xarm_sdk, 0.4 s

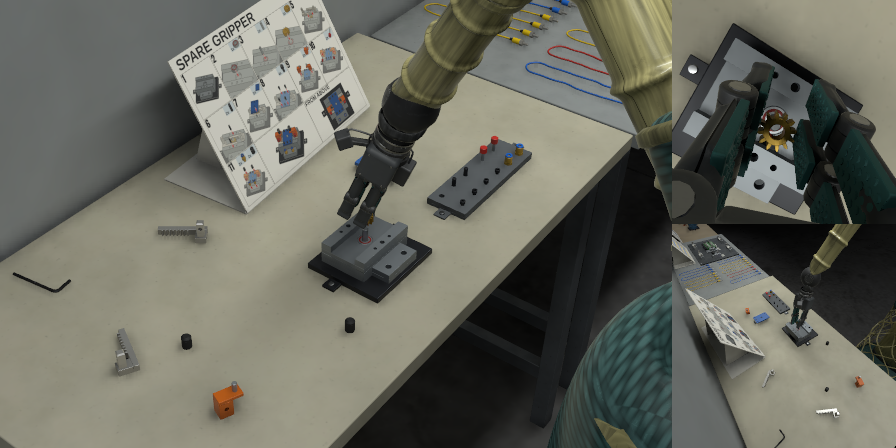R 749 -302 107, 32 11 -94, 32 -95 0, 26. Base. Camera -110 747 1164, 51 -59 -63, -75 -66 0
arm.set_servo_cartesian([748.7, -301.9, 106.8, -179.8, -20.1, 18.7])
arm.set_gripper_position(197)
base.move(0.0, 0.0, 0.0)

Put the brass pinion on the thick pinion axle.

arm.set_servo_cartesian([747.9, -302.5, 100.1, -179.7, -19.8, 18.7])
arm.set_gripper_position(8)
base.move(-0.1, 0.0, 0.0)
